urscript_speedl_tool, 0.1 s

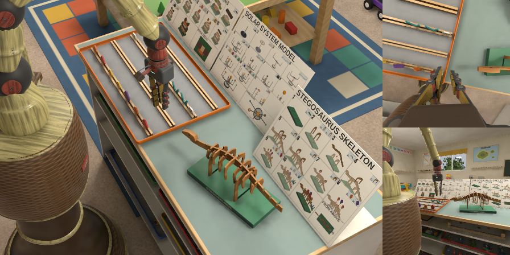R -111 1309 1315, 1 100 0, 69 -1 -72, 20. Camera 1466, -1 74 67, 100 1 0

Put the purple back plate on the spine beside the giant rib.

speedl(in_tool([0.017, -0.112, 0.021, -0.07, -0.01, -0.67]), a=5)
rq_move(216)
